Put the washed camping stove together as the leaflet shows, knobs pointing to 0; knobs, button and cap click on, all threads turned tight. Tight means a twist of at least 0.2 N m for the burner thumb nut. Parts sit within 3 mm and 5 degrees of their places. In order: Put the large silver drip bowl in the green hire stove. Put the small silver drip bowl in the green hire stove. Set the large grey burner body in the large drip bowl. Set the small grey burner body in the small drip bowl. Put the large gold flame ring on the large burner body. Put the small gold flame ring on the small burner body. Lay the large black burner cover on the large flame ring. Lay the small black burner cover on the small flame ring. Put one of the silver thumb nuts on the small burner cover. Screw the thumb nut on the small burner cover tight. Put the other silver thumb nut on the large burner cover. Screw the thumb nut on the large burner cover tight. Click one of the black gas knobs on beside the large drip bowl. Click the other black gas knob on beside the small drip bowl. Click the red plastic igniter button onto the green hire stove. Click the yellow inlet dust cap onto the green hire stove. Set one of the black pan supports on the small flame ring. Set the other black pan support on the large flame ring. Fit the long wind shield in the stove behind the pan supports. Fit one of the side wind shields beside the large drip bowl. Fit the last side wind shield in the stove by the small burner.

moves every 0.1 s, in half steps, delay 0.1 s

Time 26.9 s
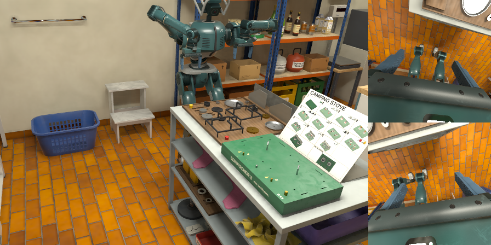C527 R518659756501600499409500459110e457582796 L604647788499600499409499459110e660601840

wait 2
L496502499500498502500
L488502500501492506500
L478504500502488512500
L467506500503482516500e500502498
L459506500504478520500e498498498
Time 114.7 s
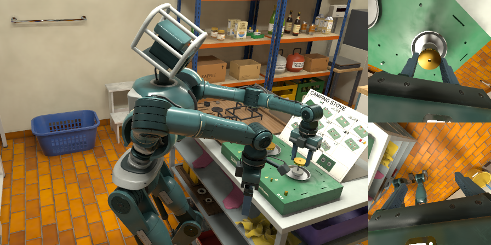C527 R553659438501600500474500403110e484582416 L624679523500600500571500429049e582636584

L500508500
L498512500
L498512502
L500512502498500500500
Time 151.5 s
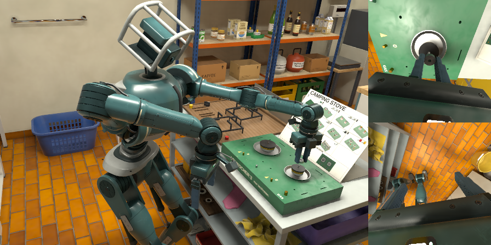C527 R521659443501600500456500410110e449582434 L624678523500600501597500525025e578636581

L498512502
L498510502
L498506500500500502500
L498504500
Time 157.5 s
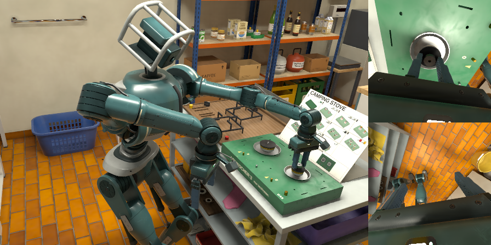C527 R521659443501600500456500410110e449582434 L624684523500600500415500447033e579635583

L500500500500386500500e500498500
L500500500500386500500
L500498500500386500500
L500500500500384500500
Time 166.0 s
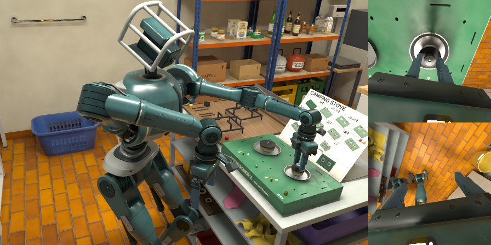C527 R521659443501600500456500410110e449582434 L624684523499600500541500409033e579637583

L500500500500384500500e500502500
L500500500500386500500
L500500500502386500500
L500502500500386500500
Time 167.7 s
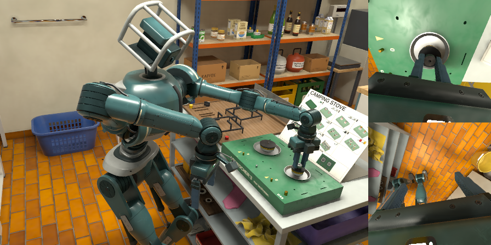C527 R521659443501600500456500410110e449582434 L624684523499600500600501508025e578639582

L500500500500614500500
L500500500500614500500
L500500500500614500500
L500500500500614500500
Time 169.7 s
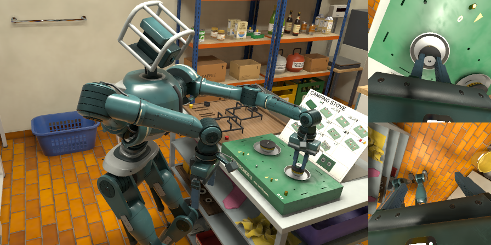C527 R521659443501600500456500410110e449582434 L624684523500600500437500578025e579634583

L500500500500616500500
L500500500500616500500e500490502
L498500500500614500500
L498500500500614500500
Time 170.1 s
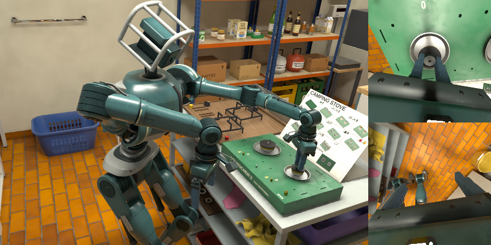C527 R521659443501600500456500410110e449582434 L624684523500600500514500599025e579633584

L498500500500608500500
L500500500500570500500
L500500500500528502500
hold
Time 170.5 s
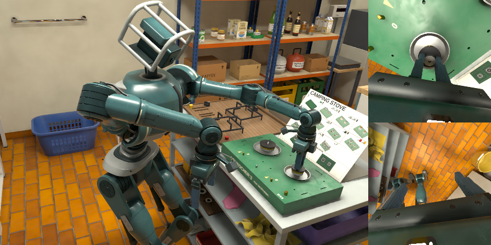C527 R521659443501600500456500410110e449582434 L624684523500600500569500573025e579633583

hold
L498500500500500500510
L498500500500500500508
hold
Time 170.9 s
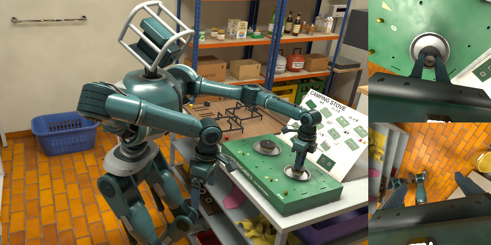C527 R521659443501600500456500410110e449582434 L624684523500600500569500572025e579633583

hold
hold
L500500500
L502500500500492500500
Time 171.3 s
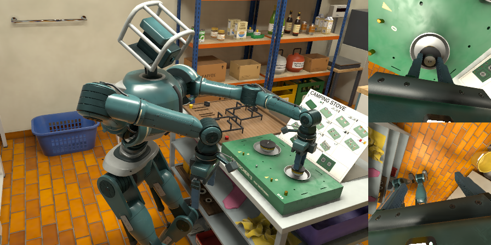C527 R521659443501600500456500410110e449582434 L624684523499600500569500572033e579633583

L500500500500454500500
L500500500500412500500
L500500502500390498500e501502506
L500500500500386500500
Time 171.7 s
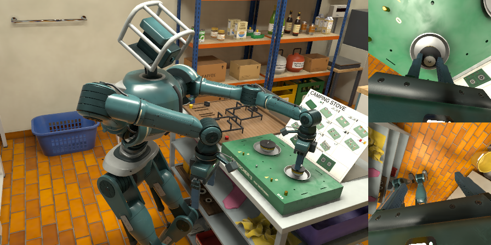C527 R521659443501600500456500410110e449582434 L624684523499600500534500594033e579633584

L500500500500386500500
L500502498500384500500e501500496
L500500500502386500500
L500498500500384500500
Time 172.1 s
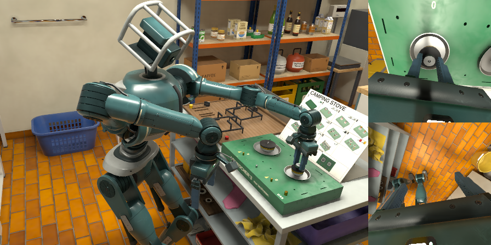C527 R521659443501600500456500410110e449582434 L624684523500600500454500589033e579634583

L500500500500386500500
L500502502500386500500
L500500500500386500500e500496502
L500500500502386500500
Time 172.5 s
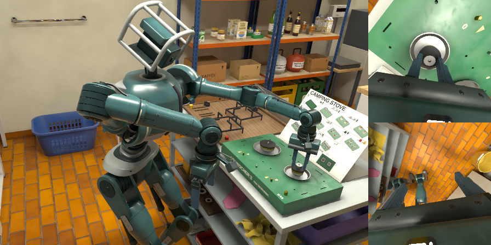C527 R521659443501600500456500410110e449582434 L624684523500600500404500527033e579635584

L500498500502384500500
L500500498500386500500
L500500500500386500500
L500500500500386500500
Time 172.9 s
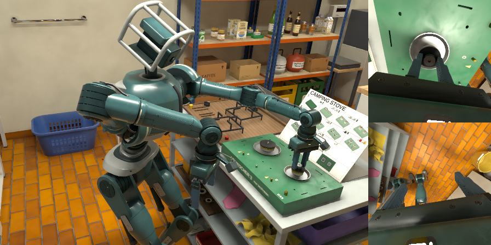C527 R521659443501600500456500410110e449582434 L624684523500600500415500448033e579635583

L500500500500386500500e500502500
L500500500500386500500
L500500502500386500500
L500502500500386500500
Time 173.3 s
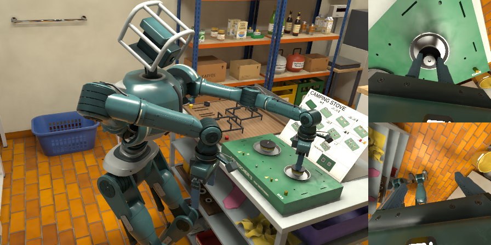C527 R521659443501600500456500410110e449582434 L624684523499600500480500402033e579636583

L500500500500386500500e502500498
L500500500500384500500
L500498500500384500500
L500500500502386500500
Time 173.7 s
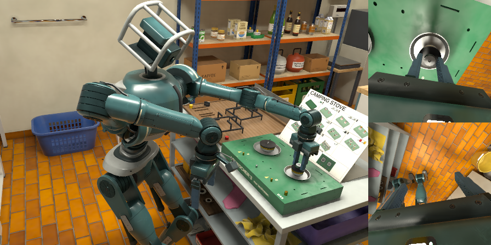C527 R521659443501600500456500410110e449582434 L624684523499600500559500419033e579637583

L500500500502386500500
L500502500500386498500e502502502
L500500500500386498500
L500498500500394500500
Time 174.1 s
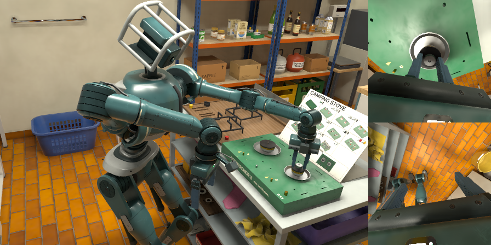C527 R521659443501600500456500410110e449582434 L624684523500600500599500487033e579638583

L500500500500430500500
L500502500500472500500
hold
hold
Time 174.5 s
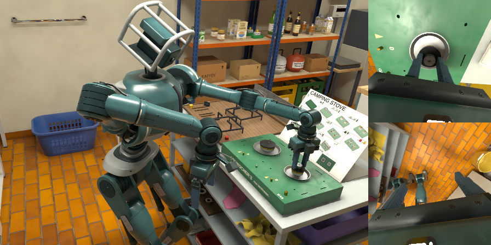C527 R521659443501600500456500410110e449582434 L624684523500600500596500528033e578639582

L500500500500500500467
hold
hold
hold
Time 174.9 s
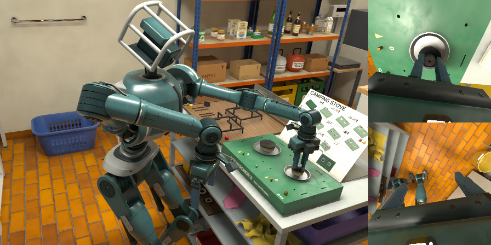C527 R521659443501600500456500410110e449582434 L624684523500600500596500529025e578639582

L500500500500508500500
L500500500500546500500
L500500500500588500500
L500500500500610500500e502490502
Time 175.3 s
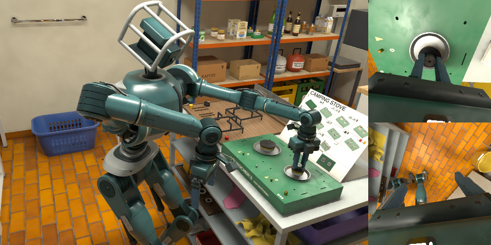C527 R521659443501600500456500410110e449582434 L624684523500600500600500507025e578639582

L500500500500614500500
L500500500500614500500
L500500500500614500500
L500500500500614500500
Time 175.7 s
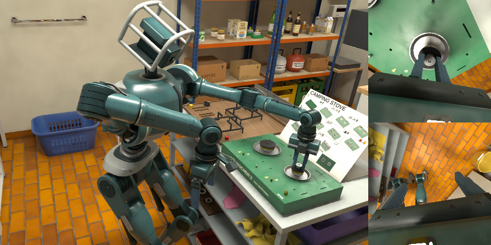C527 R521659443501600500456500410110e449582434 L624684523500600500574500432025e579637583

L500500500500616500500e502490502
L500500500500616502500
L498500500500616502500
L498500500500614500500
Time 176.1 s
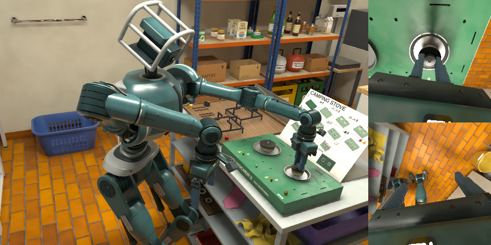C527 R521659443501600500456500410110e449582434 L624684523500600500500500400025e579636583

L498500500500614500500
L498500500500614500500
L500500500500614502500e500490498
L498500500500616502500
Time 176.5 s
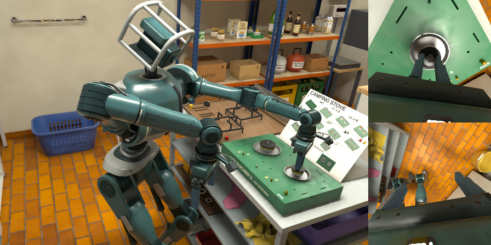C527 R521659443501600500456500410110e449582434 L624685523500600500427500432025e579635583

L498500500500614500500
L498500500500614500500
L498500500500614500500
L500500500500616500500
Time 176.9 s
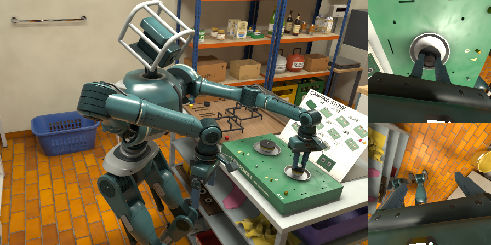C527 R521659443501600500456500410110e449582434 L624685523500600500400500507025e579635583

L500500500500616500500e502492500
L500500500500614500500
L500500500500614502500
L500500500500616502500
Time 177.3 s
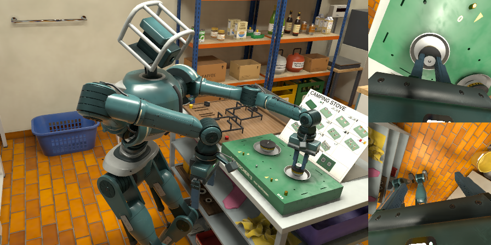C527 R521659443501600500456500410110e449582434 L624685523500600500437500578025e579634583

L500500500500616500500
L500500500500614500500e500490502
L500500500500614500500
L500500500500616500500
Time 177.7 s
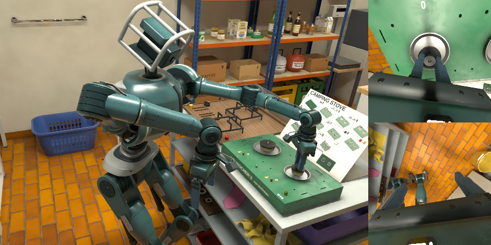C527 R521659443501600500456500410110e449582434 L624685523500600500514500599025e579633583

L500500500500608500500
L500500500500568500500
L500500500500528500500
hold
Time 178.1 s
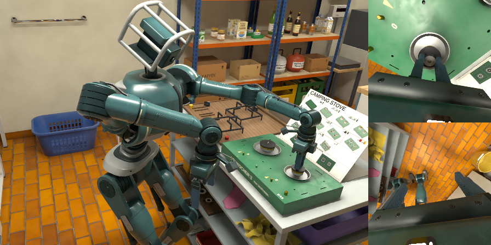C527 R521659443501600500456500410110e449582434 L624685523500600500569500573025e579633583

hold
L500500500500500500510
L500500500500500500508
hold
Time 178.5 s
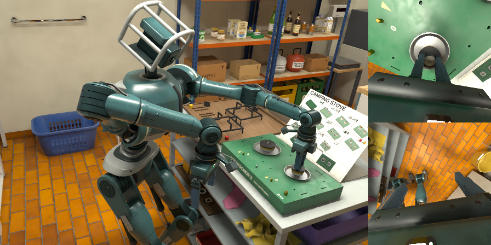C527 R521659443501600500456500410110e449582434 L624685523500600500569500572032e579633583

hold
L500500500500492500500
L500500500500454500500
L500500500500412500500
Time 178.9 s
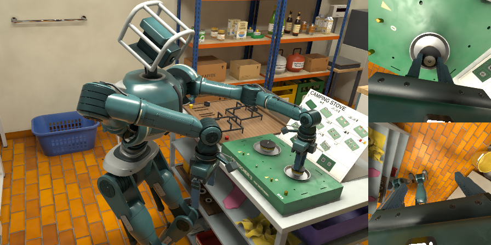C527 R521659443501600500456500410110e449582434 L624685523500600500566500575033e579633583

L500500500500390500500e500500500
L500500500500386500500
L500500500500386500500
L498500500500386500500
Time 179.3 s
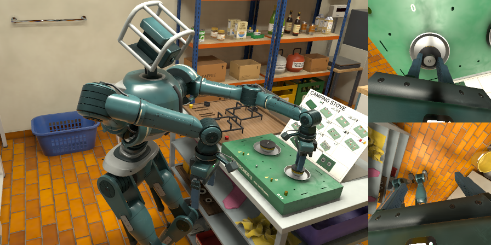C527 R521659443501600500456500410110e449582434 L624684523500600500494500600033e579634583

L500500500500386500500e499498504
L500500500500384500500
L500498500500384500500
L500500500502386500500
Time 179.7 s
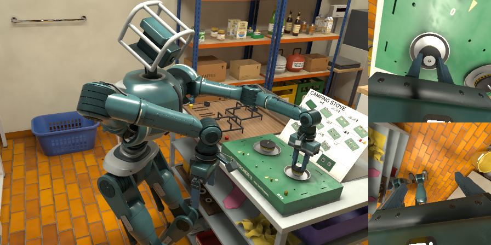C527 R521659443501600500456500410110e449582434 L624684523500600500423500563033e579634584

L502500500502386500500
L500500500500386500500e500502500
L498500500500386500500
L500500500500384500500
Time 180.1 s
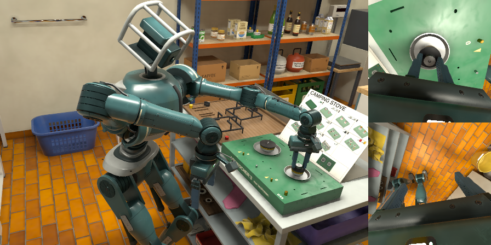C527 R521659443501600500456500410110e449582434 L624685523500600500401500487033e579635583

L500502500500386500500e502500498
L500500500500386500500
L500498500500386500500
L500500500500384500500
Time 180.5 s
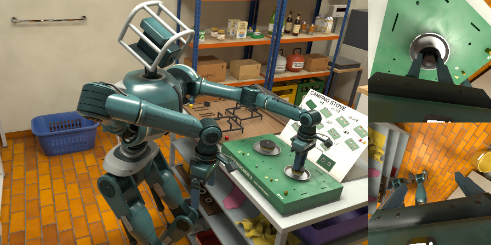C527 R521659443501600500456500410110e449582434 L624684523500600500442500419033e579635583

L500502500500384500500
L500500500500386500500e500502500
L500500500500386500500
L500498500500386500500
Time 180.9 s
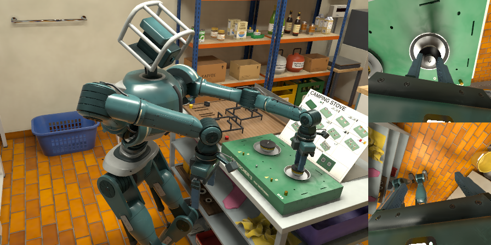C527 R521659443501600500456500410110e449582434 L624684523500600500520500402033e579636583

L500500500500386500500
L500500500500386500500e500504500
L500502500500384500500
L500500500502384500500
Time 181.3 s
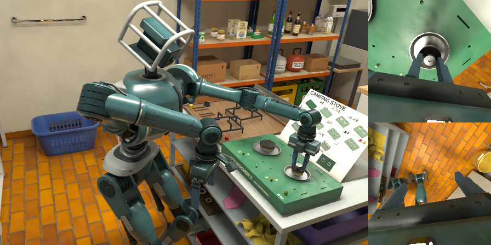C527 R521659443501600500456500410110e449582434 L624685523499600500586500448033e579638583

L500500500500386500500
L500500500500392500500e500500500
L500500502500430500500
hold
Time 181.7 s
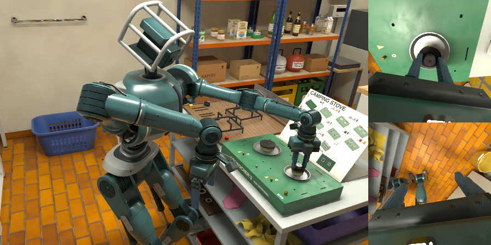C527 R521659443501600500456500410110e449582434 L624685523499600500597501523033e578638583

hold
hold
L500500500500500500467
hold
hold
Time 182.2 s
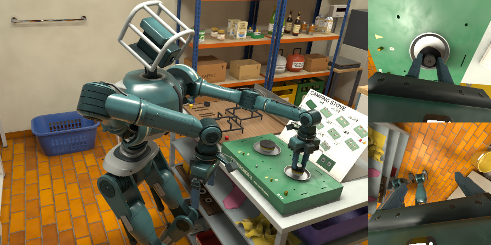C527 R521659443501600500456500410110e449582434 L624685523499600500596501528029e578638583

hold
hold
hold
L500500500500522500500
L500500500500562500500
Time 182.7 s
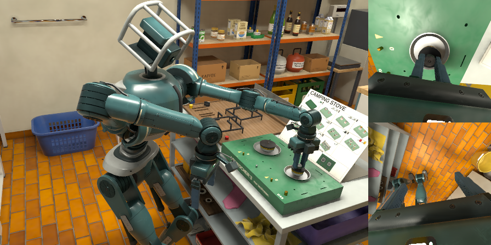C527 R521659443501600500456500410110e449582434 L624685523499600500596501527023e578638583

L500500498500594500500
L500500498500604500500
L500500498500606500500
L500500500500606500500e501490506
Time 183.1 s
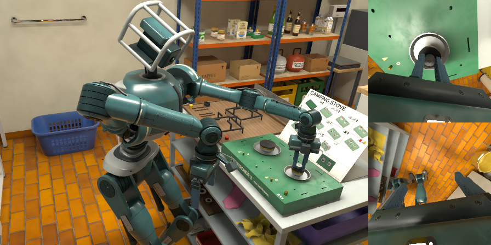C527 R521659443501600500456500410110e449582434 L624685523499600500593501463023e578638583

L498500500500606500500
L498500500500606500500
L498500500500606500500
L498500500500606500500
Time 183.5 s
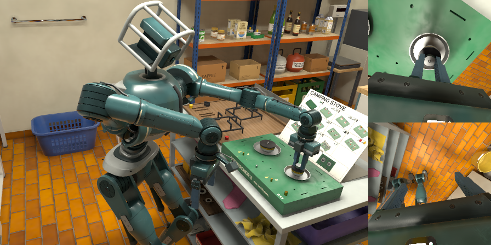C527 R521659443501600500456500410110e449582434 L624685523500600500542500409023e579637583

L498500500500604500500
L498500500500604502500e500492500
L498500500500604502500
L498500500500606502500
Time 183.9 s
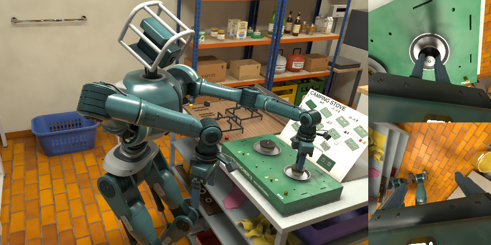C527 R521659443501600500456500410110e449582434 L624685523500600500469500405023e579635583

L498500500500608500500
L498500500500606500500
L498500500500606502500
L498500500500608502500e502490498
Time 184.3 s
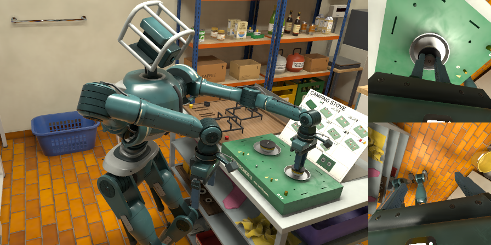C527 R521659443501600500456500410110e449582434 L624685523500600500413500451024e579636583

L500500500500608500500
L500500500500608500500
L500500500500586500500
L500500500500544500500
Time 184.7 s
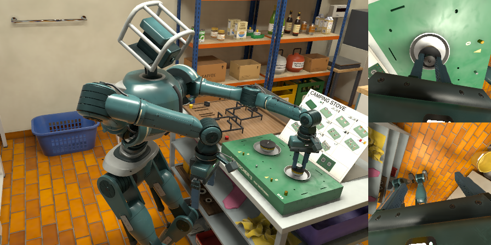C527 R521659443501600500456500410110e449582434 L624685523500600500403500524025e579634583

hold
L500500500500502500500
hold
hold
L500500500500526500500
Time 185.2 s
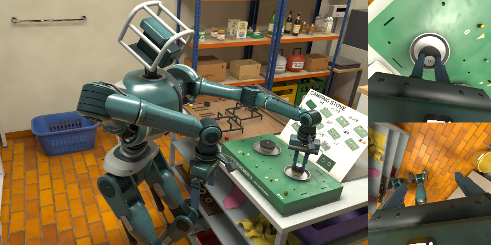C527 R521659443501600500456500410110e449582434 L624685523500600500406500534023e579634583

L500500500500546500500
L500500500500540500500
hold
hold
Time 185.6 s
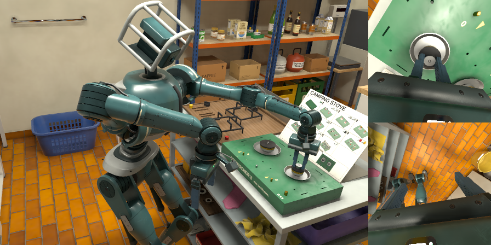C527 R521659443501600500456500410110e449582434 L624685523500600500416500554025e579634583

hold
L500500500500502500511
hold
hold
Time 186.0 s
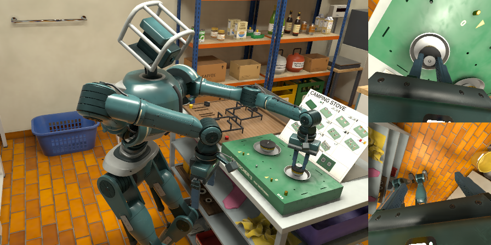C527 R521659443501600500456500410110e449582434 L624685523500600500416500554036e579634583

hold
L499486504500498500500
L500464512498496500500
L500458533498486500500
L500472563498474500500e510490571
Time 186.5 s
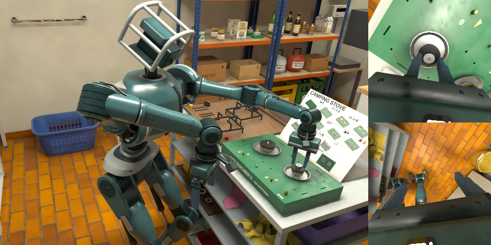C527 R521659443501600500456501410110e449582434 L624680525500600500415500553036e580632587

L499488588498466502500e506498597
L501496598496462503500e501506602
L498500596496460503500e493508601
L498500596496462501500
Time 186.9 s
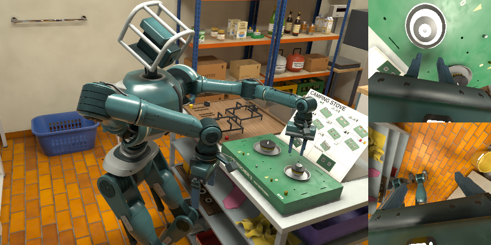C527 R521659443501600500456501410110e449582434 L624677543500600497405500530036e580633607

L494500597498462500500
L492500597498462500500
L492500595498462500500
L490498594498462500500
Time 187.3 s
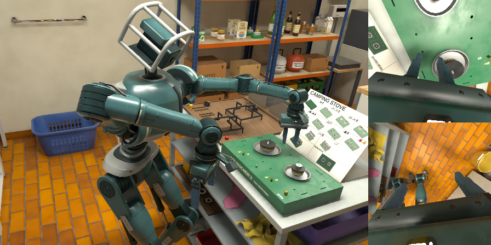C527 R521659443501600500456501410110e449583434 L623677563501600495400501503036e576634626

L486498594498460498500
L483498593498462498500
L481500593498462498500
L481500593499462496500
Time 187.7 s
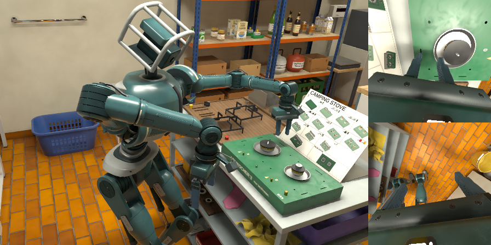C527 R521659443501600500456501410110e449583434 L620677582504600494403502475036e567634643

L479500594499462496500e443484572
L479498594499462496500
L479498594498462498500
L479500594498462498500
